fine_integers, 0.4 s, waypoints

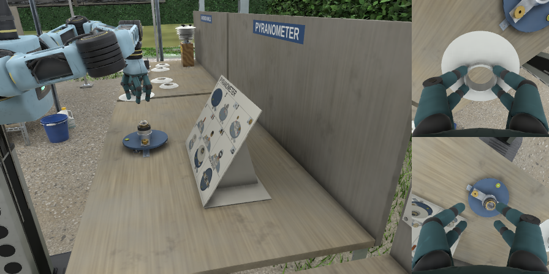R 415 -27 211, -2 -1 -100, -41 91 0, 51, tips 19 -34 131, 19 34 131, -19 33 131, -19 -33 131. L 423 241 166, 0 0 -100, -76 -65 0, 40, tips 20 28 130, 19 -28 131, -19 -28 131, -19 28 131. Base. Camera 369 -1072 498, 25 88 -41, 96 -28 -3
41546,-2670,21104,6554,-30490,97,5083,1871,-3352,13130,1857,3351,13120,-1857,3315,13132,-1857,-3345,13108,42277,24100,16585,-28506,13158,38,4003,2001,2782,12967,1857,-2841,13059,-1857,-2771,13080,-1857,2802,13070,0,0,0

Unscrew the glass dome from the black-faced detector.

42457,1758,15010,5463,-30780,-10,5114,1871,-3357,13169,1857,3351,13154,-1857,3311,13166,-1857,-3319,13125,42268,24129,16594,-28506,13158,40,2504,1884,322,12107,1857,1110,11209,-1857,1128,11228,-1857,-1155,11218,-3,0,0
